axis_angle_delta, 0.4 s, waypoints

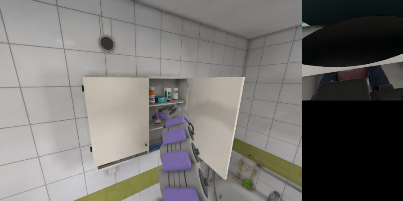R 586 -459 841, 86 -25 -44, -28 -96 1, 47. Base. Camera 43 75 1131, 74 -65 -20, -66 -75 0

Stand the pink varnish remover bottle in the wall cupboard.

position: -0.1 0.0 0.0; gripper: 6.7
base: 0.0 0.0 0.0
